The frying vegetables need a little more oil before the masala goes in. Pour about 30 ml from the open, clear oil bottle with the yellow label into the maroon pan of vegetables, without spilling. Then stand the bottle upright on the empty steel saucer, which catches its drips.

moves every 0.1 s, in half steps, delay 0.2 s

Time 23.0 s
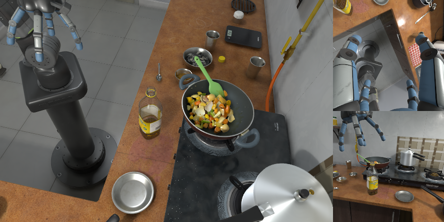C554 R430611387490595471402485486150t500414647i586500647m500586647r414500647e366595445

hold
Rt500498499i503500499m500503499r497500499
Rt500490495i510500495m500510495r490500495
Rt500481488i520500489m500520489r480500489
Rt500477483i524500484m500524484r476500484
Rt500481485i520500486m500520486r480500486
Rt500490491
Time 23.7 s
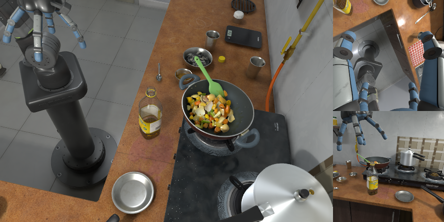C554 R430611387490595471402485486150t500401639i599500640m500599640r401500640e366595445

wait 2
Rt500501500
R507502504497498501500t500505504i495500503m500495503r505500503
R514506508497494501500
R528516519492488502500t500505504
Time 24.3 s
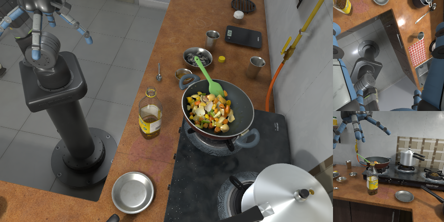C554 R430611387490595471402485486150t500387627i614500629m500614629r386500629e366595445

R542524527489482503500t500502501i500500499m500500499r500500499
R558538536485476502500t500506504i493500505m500493505r507500505
R568546542480470502500t500502502i498500501m500498501r502500501
R572556547479468504500t500503502i493500504m500493504r507500504
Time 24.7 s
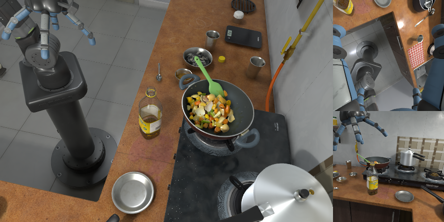C554 R434613389491594467403484481150t500393631i609500632m500609632r391500632e365596445

R574562548477466503500t500509505i484500508m500484508r516500508
R573568546479466504500t500499499i501500499m500501499r499500499
R572572543480466502500t500497498
R569576541479468504500
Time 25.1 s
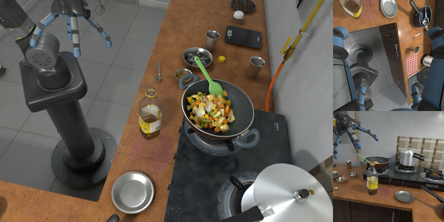C554 R446622396496589455408478466150t500398635i601500637m500601637r399500637e364596444

R567578540480468502500t500498499
R564580538479468504500
R563580535479466504500
R562582532479466504500
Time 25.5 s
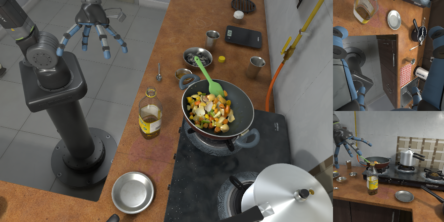C554 R458635403504582444417471452150t500395633i605500634m500605634r395500634e365596444

R562582529477466503500
R559582526478466501500
R557582522477466503500
R555580516479464504500
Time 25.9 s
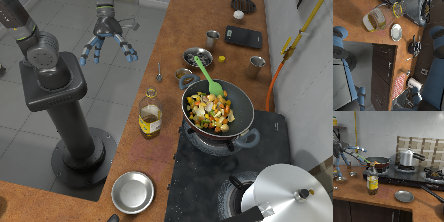C554 R469648408514575435428462441150t500395633i606500634m500606634r394500634e369595444

R553578513479464504500
R549570508479466504500
R544562505480468502500
R537548501483474501500
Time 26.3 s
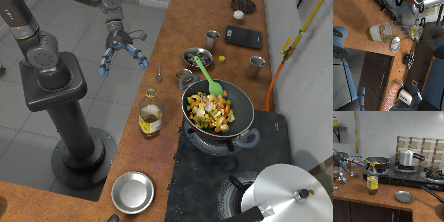C554 R479662411526566430442452434150t500395633i606500634m500606634r394500634e376593446

R527538497487478502500
R520524498492484502500
R511516497495490501500
R506506497496494500500
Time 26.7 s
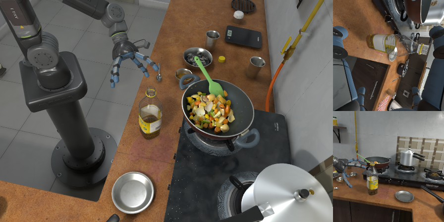C554 R486671412537559428454444431150t500395633i606500634m500606634r394500634e382592448

hold
hold
hold
R502504497
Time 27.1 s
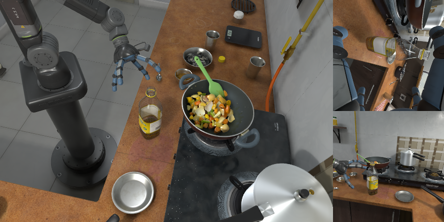C554 R488673411540557428458442430150t500395633i606500634m500606634r394500634e383592448

R505508491
R514516480
R520524470
R527532458
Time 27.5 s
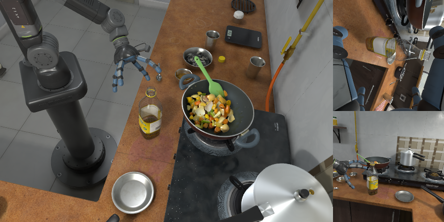C554 R488674411540557428458442430150t500395633i606500634m500606634r394500634e384592448

R531538451
R534542446
R535544444t500502502i497500502m500497502r503500502
R533542445t500508506i491500506m500491506r509500506
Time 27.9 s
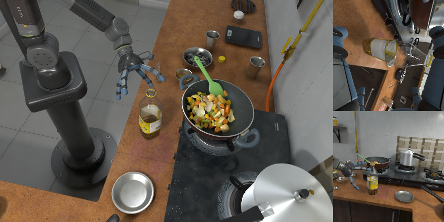C554 R493679404540557428458442430150t500395633i606500634m500606634r394500634e390592450

R529538447t500511509i488500509m500488509r512500509
R526534453t500511508i488500508m500488508r512500508
R522532459t500501500i498500501m500498501r502500501
R519526467t500505502i490500504m500490504r510500504
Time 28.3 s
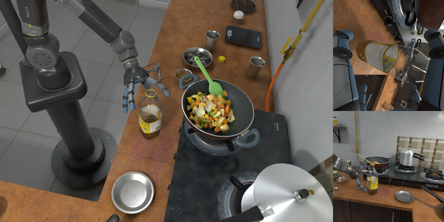C554 R498686394540557428458442430150t500403640i597500640m500597640r403500640e401593451

R514520473t500503501i496500502m500496502r504500502
R511512481t500502502i497500502m500497502r503500502
R506508490t500502502i500500501m500500501r500500501
R503504495t500500501i499500500m500499500r501500500
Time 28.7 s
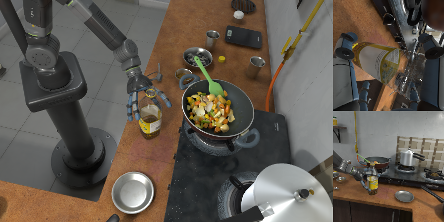C554 R502691388540557428458442430150t500408643i590500644m500590644r410500644e409595451

Rt500507503i489500504m500489504r511500504
Rt500502501i498500501m500498501r502500501
Rt500511504i488500505m500488505r512500505
Rt500503502i493500501m500494501r506500501
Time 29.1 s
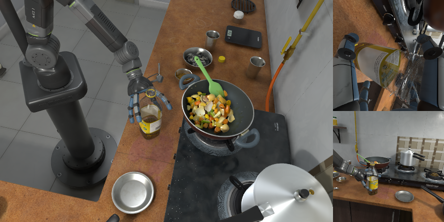C554 R502691388540557428458442430150t500411645i585500646m500585646r415500646e411595451

Rt500503501i494500500
Rt500501500i498500499m500498499r502500499
Rt500503499i498500499m500498499r502500499
Rt500504499i496500499m500497499r503500499
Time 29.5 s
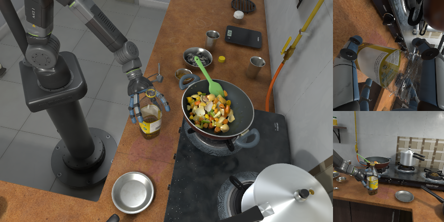C554 R502691387540557428458442430146t500416647i578500647m500578647r422500647e411595451

Rt500505500i496500500m500496500r504500500
Rt500505500i495500500m500496500r504500500
Rt500505500i495500500m500495500r505500500
Rt500504500i495500500
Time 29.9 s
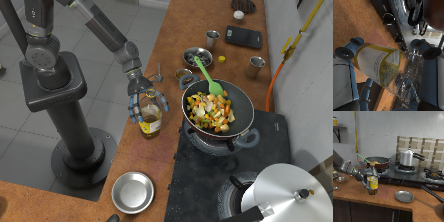C554 R502691388540557428458442430137t500422647i574500647m500575647r425500647e411595451

Rt500504500i495500500m500495500r505500500
Rt500504500i495500500m500495500r505500500
Rt500504500i495500500m500495500r505500500
Rt500504500i495500500m500495500r505500500
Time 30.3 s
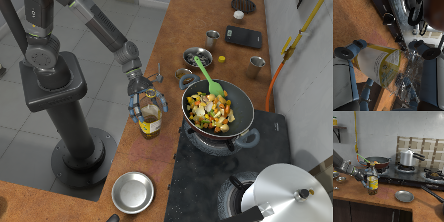C554 R502691388540557428458442430126t500427647i568500647m500569647r431500647e411595451

Rt500504500i495500500m500495500r505500500
Rt500504500i495500500m500495500r505500500
Rt500504500i495500500m500495500r505500500
Rt500504500i499500500m500499500r501500500
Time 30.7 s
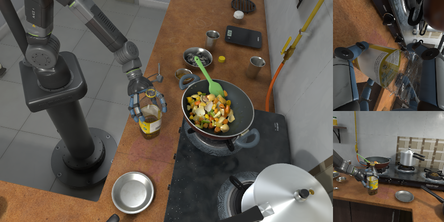C554 R502691388540557428458442430115t500432647i562500646m500564647r436500647e411595451

Rt500504500
Rt500504500m500501500
Rt500504500
Rt500504500
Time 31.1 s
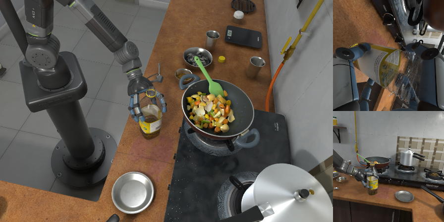C554 R502691387540557428458442430109t500437647i562500646m500563647r437500646e411595451

Rt500502500i494500500m500494500r506500500
Rt500507500i485500500m500485500r514500500
R500500500t500513500i478500499m500477499r522500499
Rt500514500i478501499r522500499
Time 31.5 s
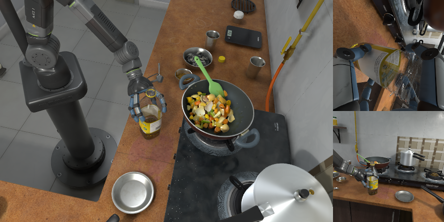C554 R502691388540557428458442430107t500439647i561500646m500562646r438500646e411595451

Rt500513499
Ri481502498r520498498
Rm502482498
hold
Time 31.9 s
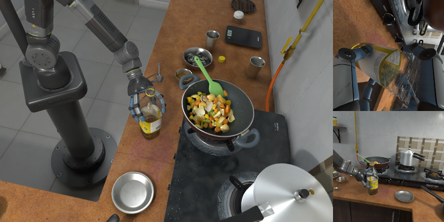C554 R502691388540557429458442430099t500442647i556499647m499558647r442502647e411595451

Rr518496498
hold
hold
R500494500
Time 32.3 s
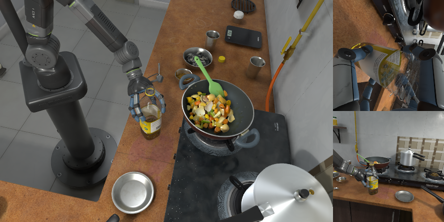C554 R502691388540557428458442430099t500443647i555499647m499557647r443501647e411595451

R500484500i484504499m503483499r517495499
R501464498
R504442498499500502500
R506418494496498507500
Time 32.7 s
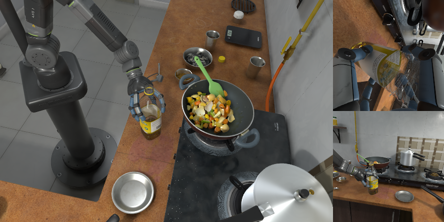C554 R502690388540557428458442430097t500443647i553498647m498556647r444500647e410595451

R510402492493496512500
R513392487488492521500i488505498m505485498
R516390484484490528500
R518396481480488534500
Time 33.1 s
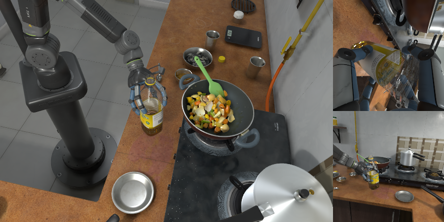C554 R503677386539557428462438431097t500443647i553498647m498556647r445500647e404594450

R522406478476486537500
R523414477473486538500
R527418474471484537500
R528420472472486535500
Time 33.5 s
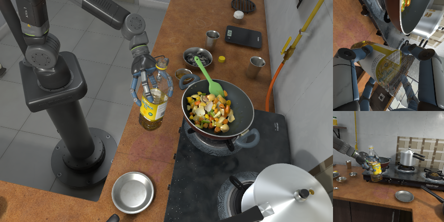C554 R506659383533555424480425437097t500443647i553498646m499556647r445500647e401593450

R531422467472486535500r515495498
R533426464472486535500
R535430460471486534500
R539436458469486533500
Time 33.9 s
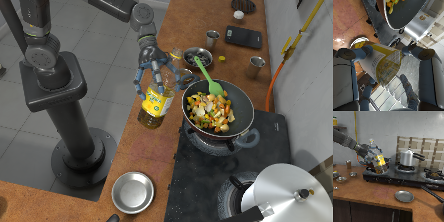C554 R511645378529549418502414449097t500443647i553498646m499556647r445500647e405594450

R543440455467486532500
R547444451467484532500
R549450448467484532500
R552458443467486532500
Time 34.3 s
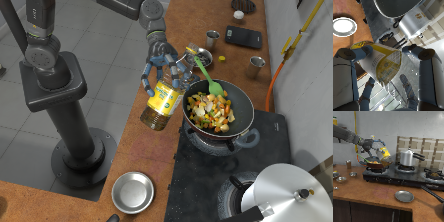C554 R518634370527540412523409466097t500442647i553498646m499556647r445499647e413596450

R555464439467486529500
R556472440468486527500
R552480440470486524500i488506499m506485498r515494498
R547488449473490521500
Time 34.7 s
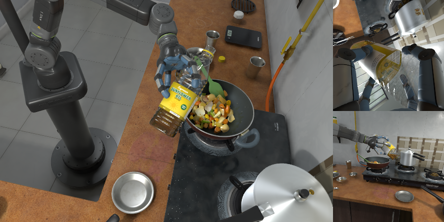C554 R527627361529528408542410486097t500442647i553498646m499555647r445499647e422600449

R538494455476492516500
R529496471484494511500
R518498481489496507500
R509498489
